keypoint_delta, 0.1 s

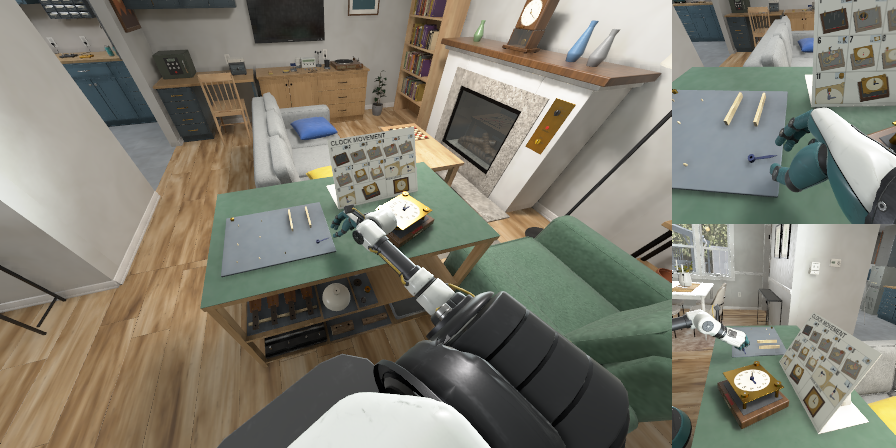R -3 617 562, -62 79 -2, -4 0 100, 25, tips 15 27 124, 24 67 125, 6 67 125, -10 40 66, -21 39 59. Base. Head -35 46. Camera 698, 0 72 69, 100 0 0

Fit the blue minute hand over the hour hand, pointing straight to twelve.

R435491500565536508566536499t500500500i500499500m500499500r500501500l500500500 B500500500
